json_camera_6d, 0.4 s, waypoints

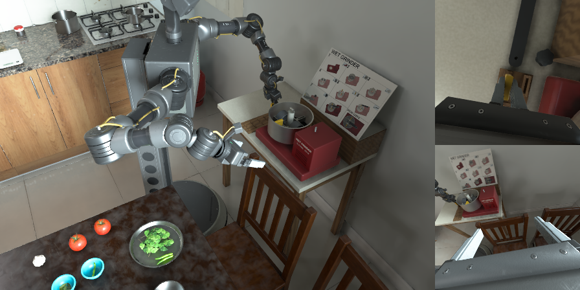R 104 29 1174, 70 15 70, 54 52 -66, 110. L 334 -237 2095, 28 60 75, 49 58 -65, 13. Base. Camera 1314, -1 -74 -67
{"right": {"position": [0.104, 0.029, 1.174], "rotation": [0.466, -0.838, -0.284, 0.541, 0.523, -0.658], "gripper": 0.110}, "left": {"position": [0.334, -0.237, 2.095], "rotation": [0.827, -0.547, 0.128, 0.487, 0.584, -0.650], "gripper": 0.013}, "base": [0.000, 0.000, 0.000]}

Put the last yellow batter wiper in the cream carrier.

{"right": {"position": [0.103, 0.029, 1.174], "rotation": [0.466, -0.838, -0.284, 0.542, 0.524, -0.658], "gripper": 0.110}, "left": {"position": [0.338, -0.345, 1.983], "rotation": [0.827, -0.547, 0.128, 0.487, 0.585, -0.648], "gripper": 0.000}, "base": [0.000, 0.000, 0.000]}
